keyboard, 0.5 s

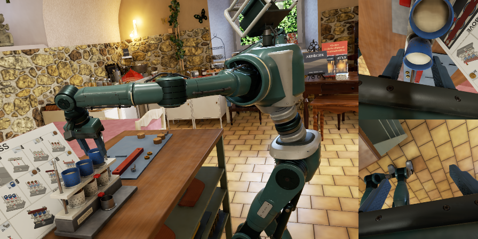R 265 359 1654, 0 100 0, 56 0 83, 110. L -320 304 914, 10 94 33, -95 -1 32, 50. Base. Camera 1341, -3 25 97, 99 13 0

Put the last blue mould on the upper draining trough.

L> f11 x8
